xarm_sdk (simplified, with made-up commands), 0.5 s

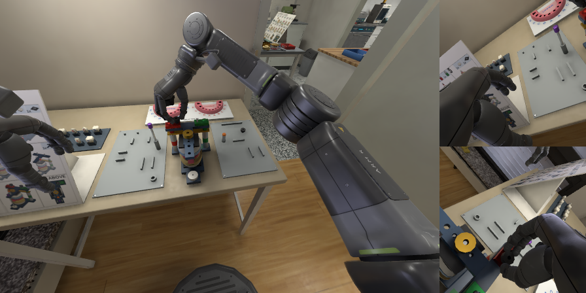R 566 33 981, 0 0 -100, -31 95 0, 17, tips 15 29 125, 24 61 125, 7 62 126, -10 40 66, -21 39 59. L 394 249 1012, 1 0 -100, -99 -17 -1, 74, tips 15 -2 124, 24 -91 126, 7 -92 125, -10 -40 66, -21 -39 59. Base. Camera 172 -15 1249, 67 -17 -72, -20 -98 4
right.set_servo_cartesian([565.8, 33.5, 980.5, 179.9, 0.0, -162.2])
right.set_gripper_position(154)
right.move_thumb(15.4, 29.0, 124.7)
right.move_index(23.6, 61.0, 125.3)
right.move_middle(6.6, 61.7, 125.6)
right.move_ring(-9.7, 40.2, 65.8)
right.move_little(-21.2, 38.8, 59.5)
left.set_servo_cartesian([393.9, 249.3, 1012.2, -179.7, -0.1, -80.2])
left.set_gripper_position(659)
left.move_thumb(15.2, -2.0, 124.5)
left.move_index(23.9, -91.3, 125.6)
left.move_middle(6.7, -91.6, 125.4)
left.move_ring(-9.6, -40.0, 66.1)
left.move_little(-21.2, -39.1, 59.2)
base.move(0.0, 0.0, 0.0)

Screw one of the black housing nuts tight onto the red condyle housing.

right.set_servo_cartesian([564.4, 31.7, 979.1, 180.3, 0.3, -216.7])
right.set_gripper_position(0)
right.move_thumb(16.8, 45.1, 120.0)
right.move_index(22.6, 56.0, 123.0)
right.move_middle(5.5, 53.8, 121.6)
right.move_ring(-9.7, 40.2, 61.8)
right.move_little(-20.2, 38.8, 56.5)
left.set_servo_cartesian([393.6, 248.2, 1012.8, -179.6, 0.0, -80.2])
left.set_gripper_position(661)
left.move_thumb(15.2, -1.6, 124.5)
left.move_index(23.9, -91.4, 125.5)
left.move_middle(6.7, -91.8, 125.4)
left.move_ring(-9.7, -40.0, 66.2)
left.move_little(-21.0, -39.1, 59.2)
base.move(0.1, -0.1, 0.0)
